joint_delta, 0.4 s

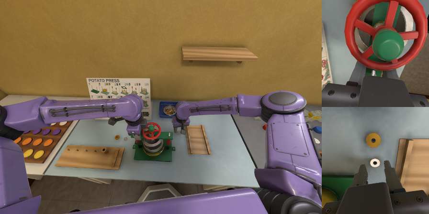R joints 103 39 54 106 -67 -71 79, 469 -163 38, 0 0 -100, 6 -100 0, 38. L joints 108 36 76 120 -50 -96 12, 390 72 181, 0 0 -100, -99 15 0, 35. Torso joints 757. Base. Head -6 49. Camera 128 -8 670, 66 -7 -75, -11 -99 0

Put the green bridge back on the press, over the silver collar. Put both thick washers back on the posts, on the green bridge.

L503500500500503499500517 B500500500 E500500
